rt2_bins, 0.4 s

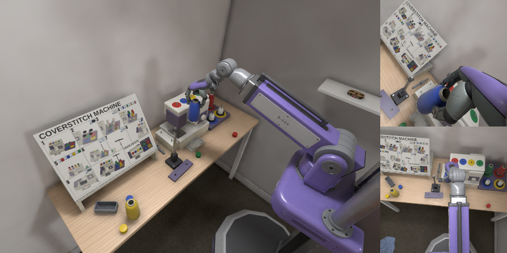R 625 47 377, 0 0 -100, 98 20 0, 46, tips 15 14 122, 24 75 123, 6 75 123, -8 28 65, -17 30 56. Base. Camera 203 705 921, 41 -63 -66, -79 -61 8

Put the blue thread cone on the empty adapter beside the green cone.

0 128 53 106 128 128 128 170 128 128 128 128 128 128 128 128 128 128 128 128 128 128 128 128 128 128
